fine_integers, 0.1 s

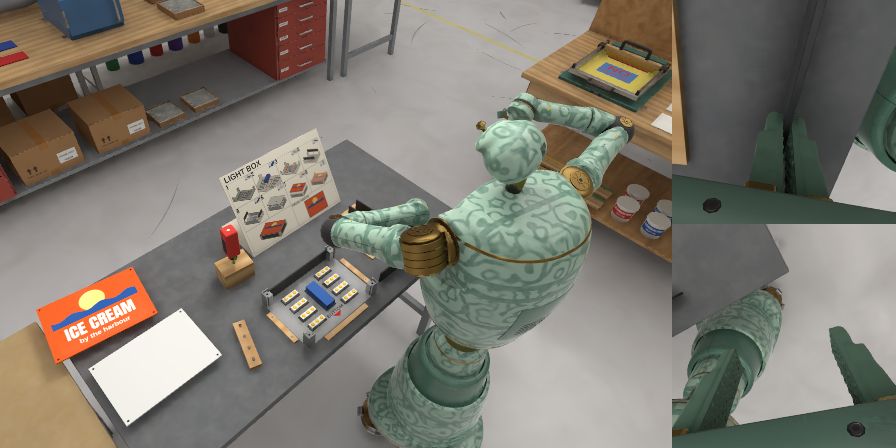R 319 -312 317, 0 0 -100, 0 -100 0, 68. L 306 32 43, 0 0 -100, -97 -26 0, 4. Base. Camera -458 808 1305, 58 -37 -73, -49 -87 5
31922,-31210,31713,-31398,-11,24,6788,30601,3241,4254,-24893,19148,-8,429,0,0,0

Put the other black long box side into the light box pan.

31928,-31209,31713,-31397,-10,26,6788,30627,3235,5074,-24879,19130,15,28,3,-7,-1
